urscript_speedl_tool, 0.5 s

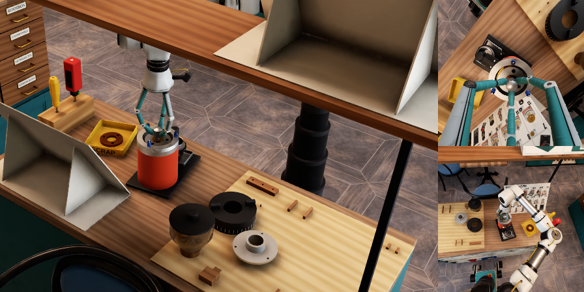R -116 968 1415, 0 100 0, -32 0 -95, 19, tips 0 -15 199, 15 9 199, -13 9 199. Base. Camera 1991, 4 58 81, 100 -6 0

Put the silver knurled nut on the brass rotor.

speedl(in_tool([0.001, 0.001, 0.012, 0.00, 0.00, 0.00]), a=5)
rq_move(249)
set_thumb([0.000, 0.000, 0.000])
set_index([0.000, 0.000, 0.000])
set_middle([0.000, 0.000, 0.000])
set_base([0.000, 0.000, 0.000])
